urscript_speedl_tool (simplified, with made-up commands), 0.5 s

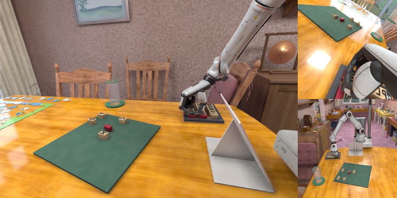R 210 357 683, -3 99 -17, -98 0 18, 0, tips 26 56 150, 28 74 151, 9 61 95, -14 57 85, -30 57 77. Base. Camera 376, -1 35 94, 100 4 0

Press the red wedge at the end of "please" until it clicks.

speedl(in_tool([0.004, 0.002, -0.038, 0.00, 0.00, 0.00]), a=5)
rq_move(252)
set_thumb([-0.002, -0.019, 0.005])
set_index([-0.004, 0.024, 0.006])
set_middle([-0.002, 0.000, 0.019])
set_ring([-0.001, -0.001, 0.015])
set_little([0.001, -0.002, 0.009])
set_base([0.000, 0.000, 0.000])
